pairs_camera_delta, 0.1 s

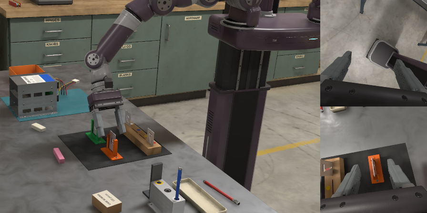R -147 76 1585, 22 96 -15, -86 12 -50, 60. L 612 -104 1620, -38 89 27, -68 -46 57, 94. Camera 1592, 8 -93 -37

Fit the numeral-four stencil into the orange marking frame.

R: position x=+1 y=-8 z=-3 | L: position x=+0 y=+0 z=+0 rotation rx=-0.1 ry=+0.0 rz=+0.0
